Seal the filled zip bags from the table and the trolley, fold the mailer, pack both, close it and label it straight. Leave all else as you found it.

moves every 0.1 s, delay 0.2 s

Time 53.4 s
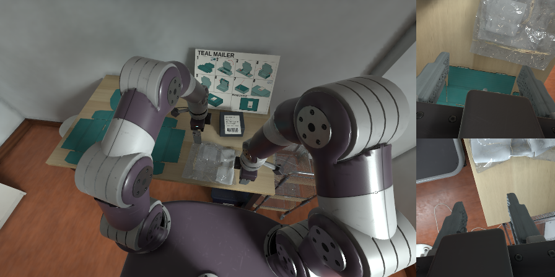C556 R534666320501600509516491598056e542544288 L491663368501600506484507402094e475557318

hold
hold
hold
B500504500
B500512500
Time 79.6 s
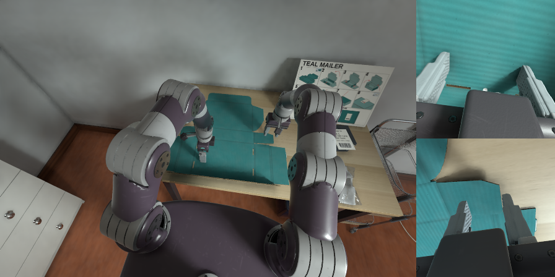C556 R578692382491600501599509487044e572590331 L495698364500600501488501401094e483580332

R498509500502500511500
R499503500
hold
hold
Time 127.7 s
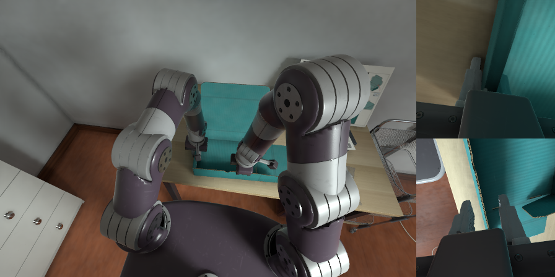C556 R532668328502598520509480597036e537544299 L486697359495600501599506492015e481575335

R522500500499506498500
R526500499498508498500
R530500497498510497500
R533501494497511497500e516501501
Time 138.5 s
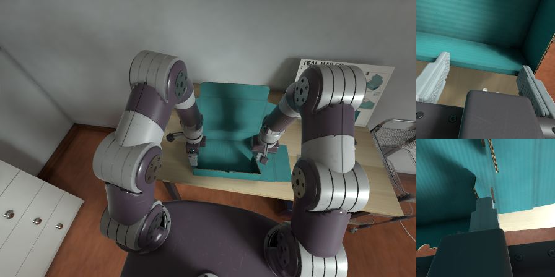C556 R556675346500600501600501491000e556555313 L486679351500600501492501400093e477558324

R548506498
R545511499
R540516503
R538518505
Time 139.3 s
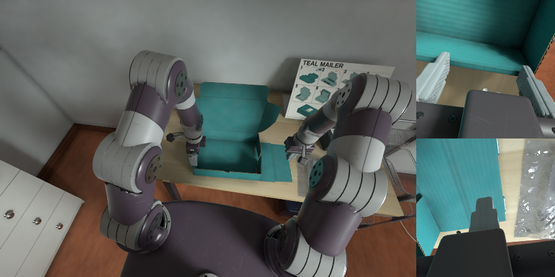C556 R592685347499600500600501491000e580567316 L486679351499600501492501400093e477558324

R508531502
R500526500
R498516499
R498510499
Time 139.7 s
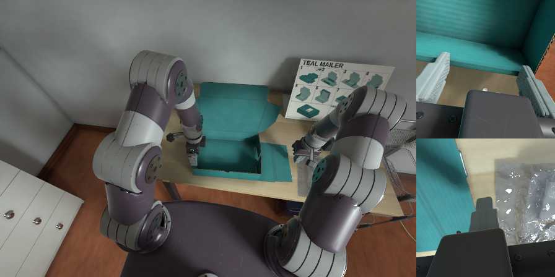C556 R600696348499600500600501491000e586577320 L485679351499600501492501400093e477558324

R499508500
R499505500
hold
hold
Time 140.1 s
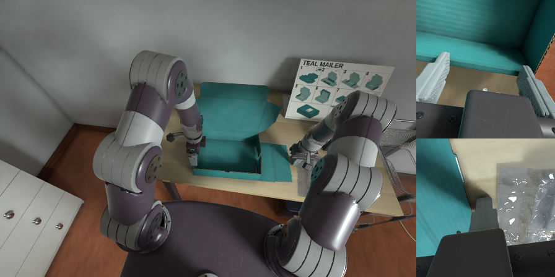C556 R601699348500600500600500490000e586579321 L486679351500600501492501400093e478558325

R496502501
R493500501
R491499501
R491500502
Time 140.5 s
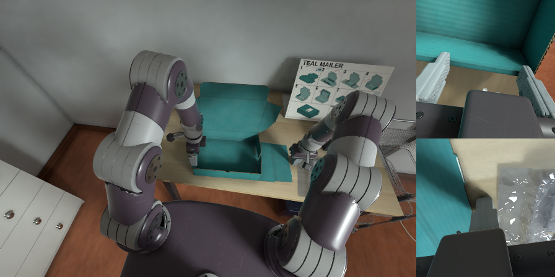C556 R599699348500600500600500491000e585579321 L485679351499600501492501400093e477558324

R492500501
R493500501
hold
R495501499500500501500 L498507499502500499500
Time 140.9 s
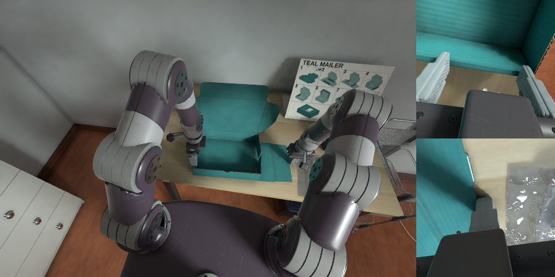C556 R597699349500600500600500491000e583578321 L485679351499600501492501400093e477558324

R495498499501500506500
R494495499503500512500
R495493499505500516500 L499507500
R495493498506500518500
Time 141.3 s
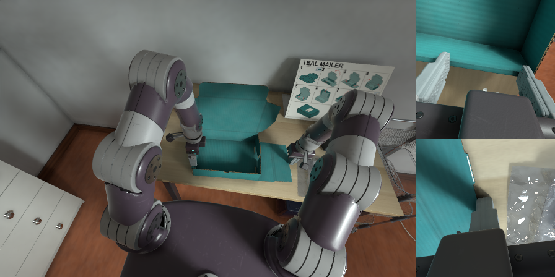C556 R596698349492600502599508491000e586578320 L485679351500600501492501400093e477558324

R494493498506501519500
R493494499506502519500
R493494499506502519500
R491493499506502519500
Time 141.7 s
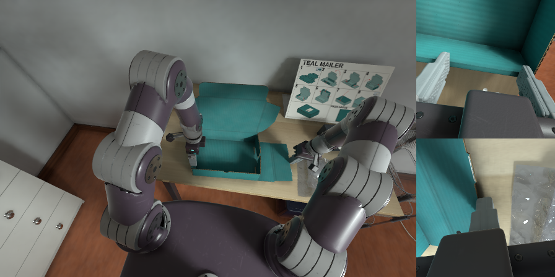C556 R595695349467594511593534491000e595580315 L485679351499600501491501400094e477558324

R485489500507502516500
R479484500507503513500
R501500500500500498500 L498500501500500500500
hold
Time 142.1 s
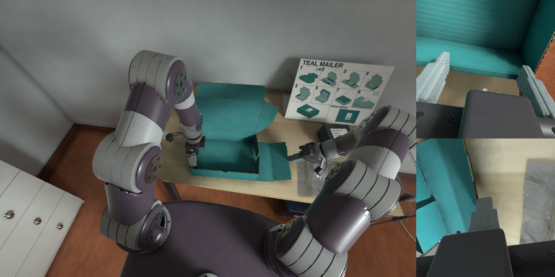C556 R591691349448582522583555492000e599581311 L485679351499600501491501400094e476558324

L499499499500500500500
hold
R500499499500500500500
L499500499
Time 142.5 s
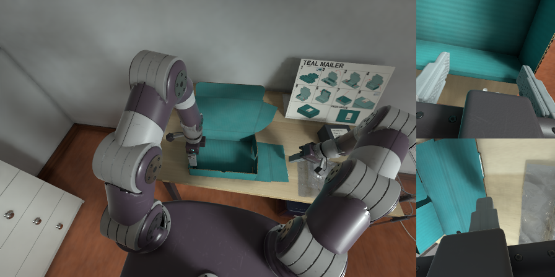C557 R594693349452586519586550492000e600582311 L485679350499600500491500400094e477558323

L499503499500500499500
L499506500500499498500
R499499500 L499507500
hold
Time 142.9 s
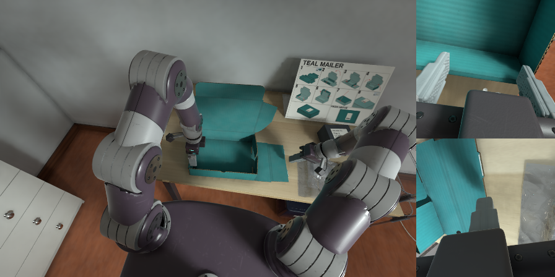C556 R594693349452585519586550492000e600582312 L485679351500600501492501400094e477558324

hold
hold
hold
R491494499502501504500
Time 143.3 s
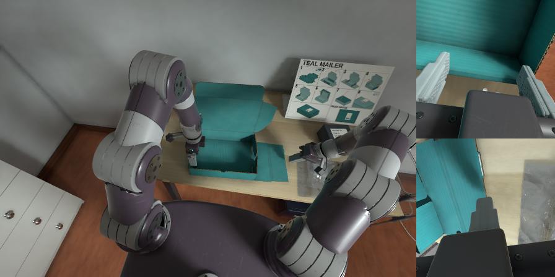C556 R594693350452585519586550492000e600583312 L485679351500600501492501400094e477558325

R483489498504502508500
R481485499503501507500
R482482501
R482482502
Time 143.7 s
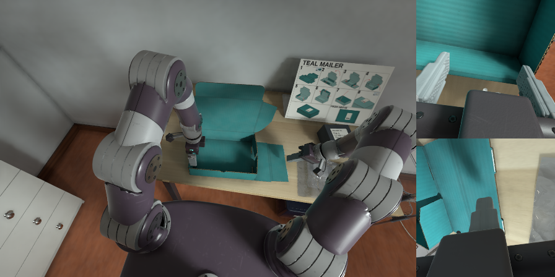C556 R589689349446581523582557492000e599580311 L485679351500600501492501400094e476558325

R483484501500500502500
R489490501
hold
hold
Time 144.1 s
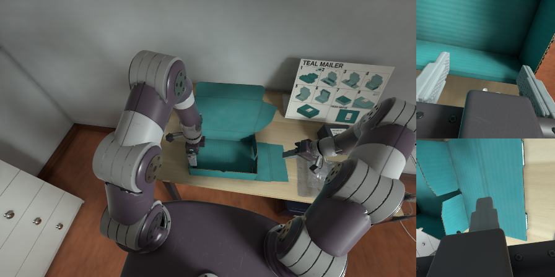C556 R583682350444580523581559493000e595575311 L485679351500600501492501400094e477558325

hold
hold
R506503499498499494500 L499497499
R513506498496498489500 L498490499
R516506498495498486500 L491490501500500499500
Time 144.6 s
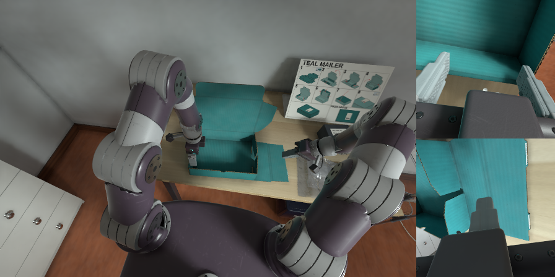C556 R583683350444580522581558492000e595574311 L485679351500600501492501400094e476558324

R517505497495499486500 L484496501
R516506497495499486500 L488502500
R515507498495498486500 L495506499
R512509499494498485500 L499506499
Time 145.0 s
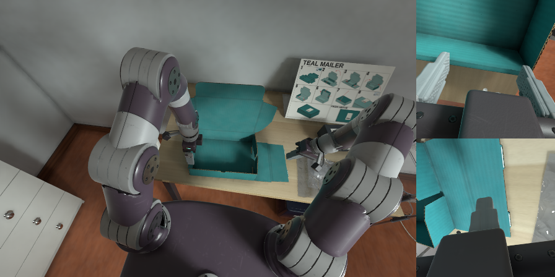C556 R591686348461591515591541491000e593573312 L481676351501600500492501400094e473556323

R508511499493499485500 L500505500
R505511499493499485500 L499505500
R505512499494499485500 L499505499
R503514500496499486500 L499507499
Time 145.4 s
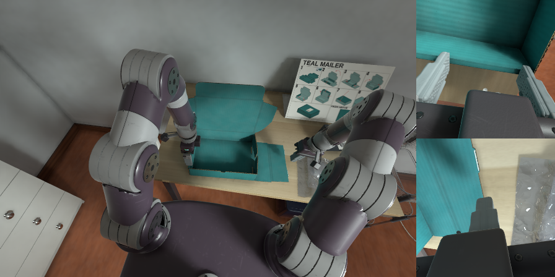C556 R595690348480598505597520491000e588573316 L481679351500600501492501400093e473557324

R500516501498500488500 L499509499
R499514501499500492500
R499510500
R499508500
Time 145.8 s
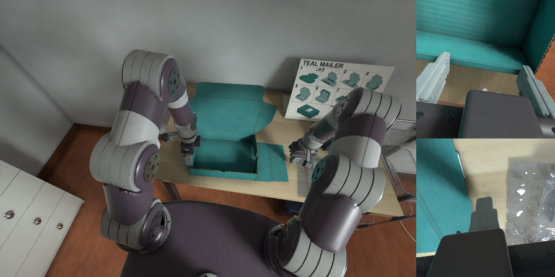C556 R597697349498600500600502491000e583577321 L481679351500600501492501400093e474558325

R499506500
R499504500
hold
hold
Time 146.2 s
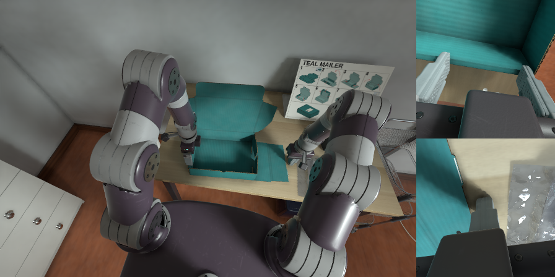C556 R597699349500600500600500491000e584579322 L481679352501600501492501400093e474558326

R495502500
R492500500
R490500500
R491500501
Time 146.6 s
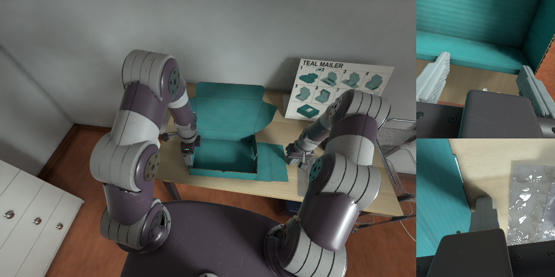C556 R595699349500600500600500491000e582578322 L480679351500600501492501400093e473558325

R493500501
R494500501
R495501501
R496501500500500501500
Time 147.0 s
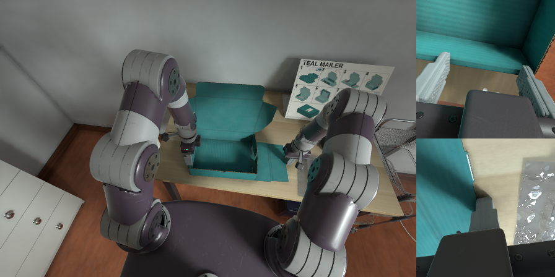C556 R593699349500600500600500491000e581578322 L481679351500600501492501400093e473558325

R496498500501500506500
R496495500503501512500
R496492499505501516500
R496491499506500517500
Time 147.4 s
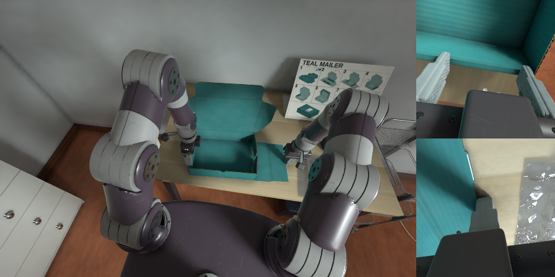C556 R593698349492600502599508491000e583578321 L480679351500600501492501400093e473558325

R496490499506501517500
R496488500506501517500
R494486500506501518500
R492485500506502518500
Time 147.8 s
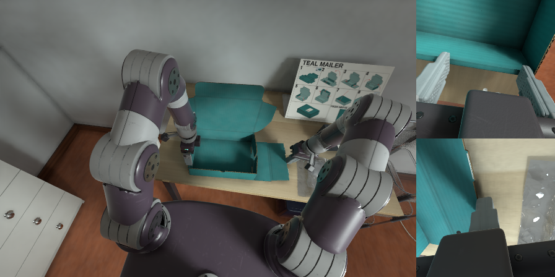C556 R592694349468594511594533491000e592578316 L480679351500600501492501400093e473558325

R490483500506503517500
R489484500505502516500
R492490500503501511500
R495496500
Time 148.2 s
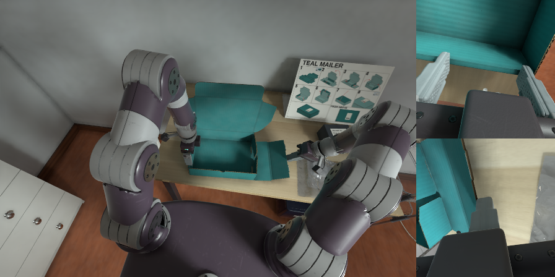C556 R589687349446582520583556492000e598579312 L480679351500600501492501400093e473558325

hold
hold
R489496501501500500500
R480492503502501500500
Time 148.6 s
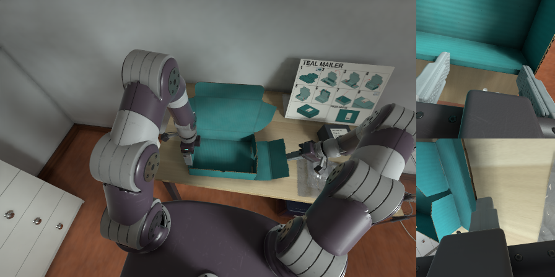C556 R588686349443580521580559493000e599580311 L480679351500600501492501400093e473558325

R476489503
R477489502
R485493501
hold
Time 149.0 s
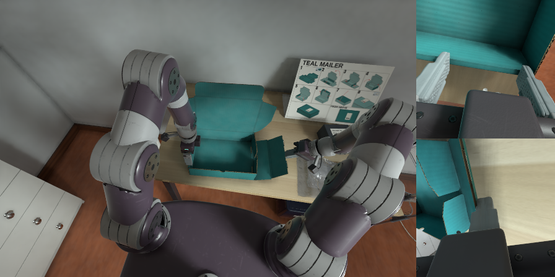C556 R580682350444580523580559493000e594574312 L480679352500600501492501400093e473558325

hold
hold
R496500501498498502540
R492500502497497504540
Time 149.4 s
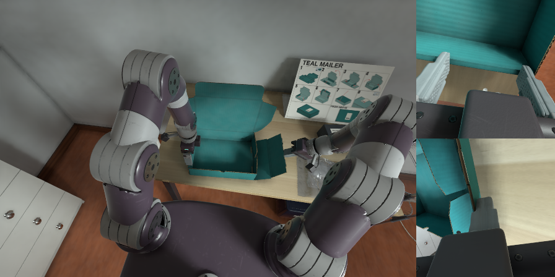C556 R579682350444579523580559493000e593574312 L480679351500600501492501400093e473558325

R477499503497497506540
R461498504497497507538
R455497504496496505500
R453500505496496503500
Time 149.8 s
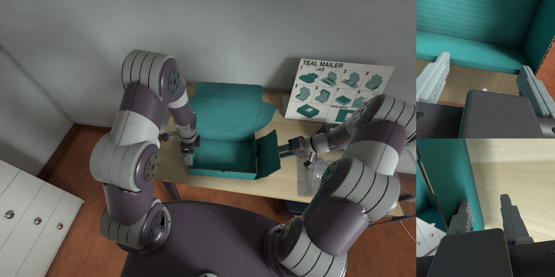C556 R570681351436575516576565493069e590575315 L480679351500600501492501400093e473558325

R452500505495496501500
R456499504495496498500
R468500503496497492500
R483503502498499486500
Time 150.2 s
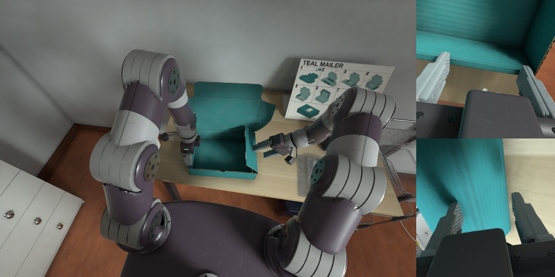C556 R551680353435576507575565493069e578574320 L480679351500600501492501400093e473558325

R491504501499500483500
R494504501499500483500
R496505501499500487500
R498507501499501490500
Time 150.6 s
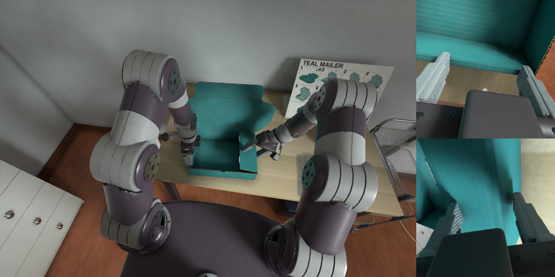C556 R546682353453588504588547493070e567568321 L481679352500600501492501400093e474558325

R500509501499501490500
R500510501499500489500
R500510501499500488500
R500509500499500489500
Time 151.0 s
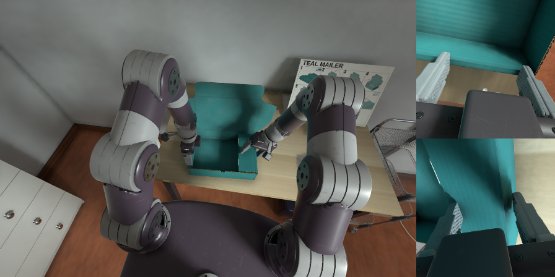C556 R546685353467594503594533492070e561568322 L481679351500600501492501400093e474558325

R500505500500500493500
hold
R500501500
hold
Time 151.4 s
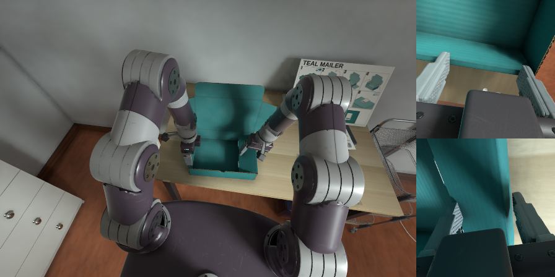C556 R546688353477597502597523491070e557568322 L481679351500600501492501400093e474558325

hold
R506507500499500495472 L500506499
R512515499498500489500 L500503499
R510519499498499485500 L500502499
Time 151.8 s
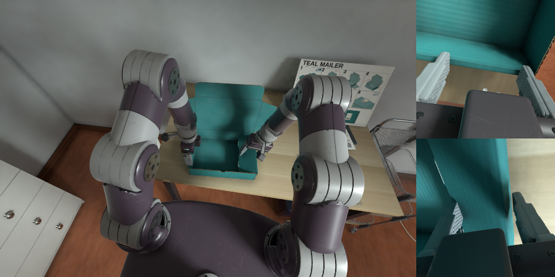C556 R547689353479598502597521491055e557569323 L481679351500600501492501400093e474558325

R504520500499500483500
R501515500500500486500
R500509500500500491500
R501504500500500495500
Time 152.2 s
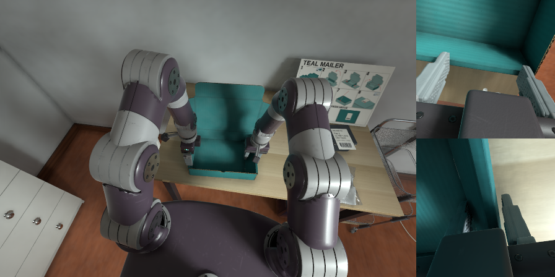C556 R550696353501600499600499492043e551574326 L481679351501600501492501400093e474557324

hold
hold
hold
R504499499500500499460
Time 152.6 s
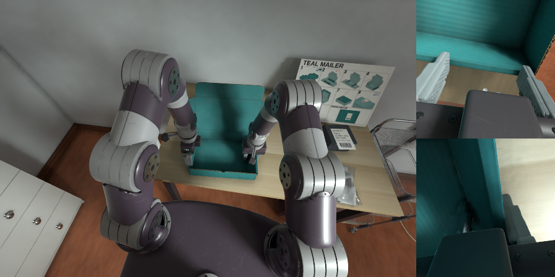C556 R550697353505600499600495492043e549575327 L481679351501600501492501400093e474557324

R507499499500500498460
R507499498500500497490
R507500499500500495490 L499502499
R506499500499500495490
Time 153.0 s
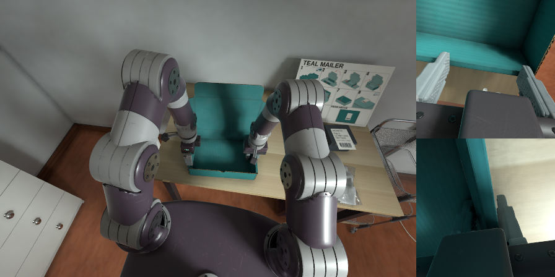C556 R552697353504600500600496492029e550574326 L481679351501600501492501400094e474558324

R505499500499500497490
R504499499500500497490
R503499499500500497490
R502499499500500498491
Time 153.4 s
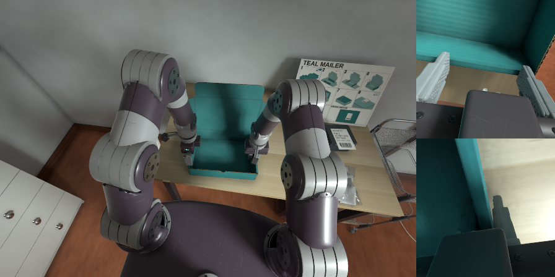C556 R553697352506600500599494492019e550574326 L481679351501600501492501400093e474557324

R502499500500500498492
R502499500499500498492
R502499500499500498492
R502499499500500498493
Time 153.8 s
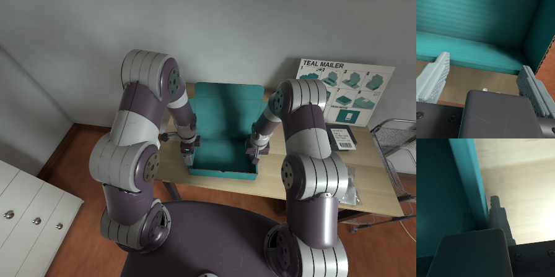C556 R554696353506600499599494491015e551574326 L481679351501600501492501400094e474557324

hold
hold
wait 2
R501501500 L499493499
R501503500 L498485499
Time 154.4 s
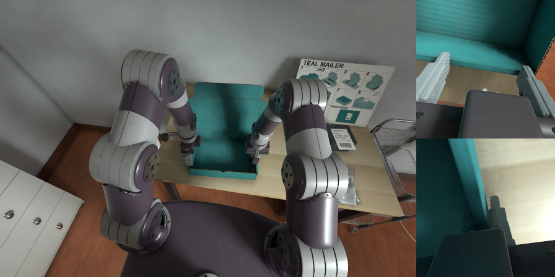C556 R554696352506600500599494491015e551574326 L481679351501600501492501400094e474557324

R500504499 L499487499500499500500
R500504499
R500504500
R500506500
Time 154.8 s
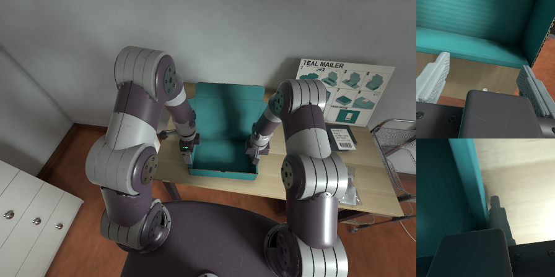C556 R554697352506600500599494491015e551574327 L480675351501600500493501400094e473554322

R499508500
R499508500499500497500
R500508500499500496500
R500508500499500495500
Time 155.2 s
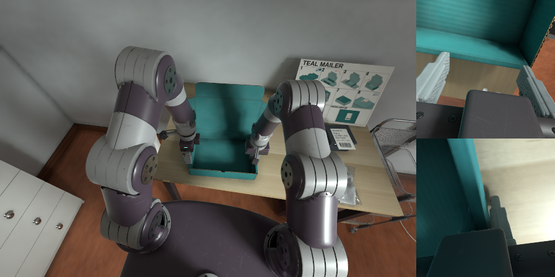C556 R553698353506600500599494491016e551575327 L480675351501600500493500400094e473555323

R500508499499500495500
R500507499
R499502499499500499500
R499497499499500502500
